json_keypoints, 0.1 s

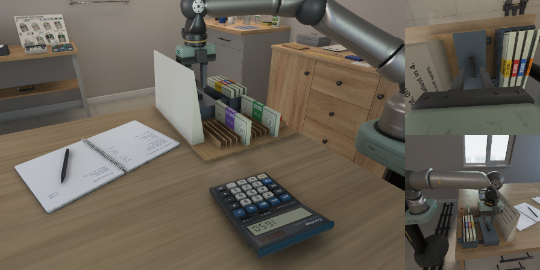R 586 -350 87, 0 0 -100, -100 -2 0, 34. Base. Camera 913 376 350, -37 -79 -49, -90 44 -1
{"arm": {"points": [585.7, -350.2, 206.8, 612.7, -349.6, 86.8, 558.4, -350.7, 86.8]}, "base": [0.0, 0.0, 0.000]}

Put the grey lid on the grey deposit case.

{"arm": {"points": [584.7, -349.8, 194.4, 612.5, -349.2, 74.6, 558.3, -350.8, 74.3]}, "base": [0.0, 0.1, 0.000]}
